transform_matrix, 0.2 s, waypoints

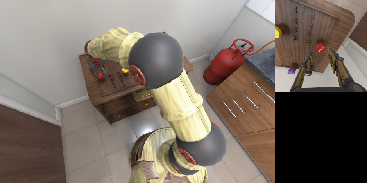R 553 451 881, 26 23 -94, -66 75 0, 56. Camera 40 195 1535, 47 -1 -88, -2 -100 0
matrix: -0.707 -0.656 0.264 0.553 -0.614 0.755 0.230 0.451 -0.350 0.000 -0.937 0.881; gripper: 0.056

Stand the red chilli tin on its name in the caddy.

matrix: -0.708 -0.656 0.263 0.552 -0.612 0.755 0.236 0.454 -0.354 0.006 -0.935 0.874
